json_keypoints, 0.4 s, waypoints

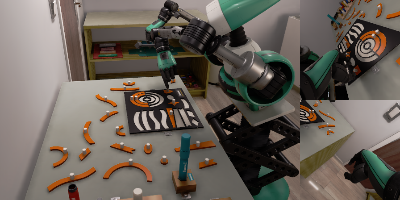R 418 -378 115, 0 0 -100, 96 26 0, 15, tips 15 25 124, 15 68 125, 6 44 74, -9 40 65, -21 39 59. L 412 -37 51, -20 5 -98, -8 -100 -3, 17, tips 15 -25 124, 15 -69 126, 6 -45 72, -10 -41 65, -21 -39 59. Base. Camera 628 999 550, -12 -87 -48, -99 14 0
{"right": {"points": [418.4, -377.8, 235.1, 401.3, -382.5, 115.0, 435.5, -373.2, 115.1], "thumb": [14.9, 25.4, 124.3], "index": [15.3, 68.2, 125.0], "middle": [6.5, 43.5, 74.0], "ring": [-9.5, 39.7, 65.5], "little": [-21.0, 38.5, 59.1]}, "left": {"points": [436.5, -42.8, 168.4, 410.5, -55.2, 50.5, 413.6, -18.7, 51.7], "thumb": [14.8, -25.2, 124.2], "index": [14.9, -68.9, 125.6], "middle": [6.4, -44.7, 71.8], "ring": [-9.8, -41.1, 64.6], "little": [-21.5, -39.3, 58.5]}, "base": [0.0, 0.0, 0.000]}

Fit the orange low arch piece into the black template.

{"right": {"points": [418.6, -377.8, 235.0, 401.3, -382.6, 115.0, 435.8, -373.1, 115.0], "thumb": [14.9, 25.5, 124.3], "index": [15.2, 68.0, 125.0], "middle": [6.4, 43.6, 74.2], "ring": [-9.6, 39.1, 65.4], "little": [-20.7, 38.5, 59.1]}, "left": {"points": [530.7, -78.3, 180.0, 513.3, -88.2, 60.3, 531.2, -56.4, 60.6], "thumb": [14.7, -25.5, 124.2], "index": [14.8, -67.8, 125.6], "middle": [6.5, -43.6, 73.5], "ring": [-9.8, -40.1, 65.6], "little": [-21.2, -39.3, 58.7]}, "base": [0.0, -0.1, 0.000]}
